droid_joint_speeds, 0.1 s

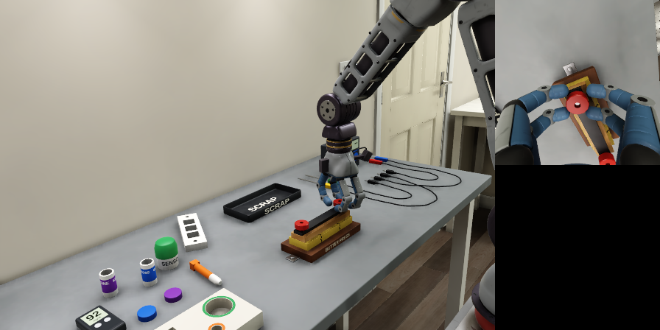R joints 6 14 124 0 42 -164, 716 -44 59, -1 0 -100, -93 37 1, 23, tips 19 -19 130, 18 20 131, -18 20 130, -18 -19 130. Torso joints 362. Base. Camera 189 740 483, 70 -64 -30, -69 -72 -7

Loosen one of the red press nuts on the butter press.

[0.01, -0.01, 0.00, 0.02, 0.01, 2.00, 0.83, 0.000, 0.000, 0.000, 0.000, 0.000, 0.000, 0.000, 0.000, 0.000, 0.000, 0.000, 0.000, 0.000, 0.000, 0.000, 0.00]
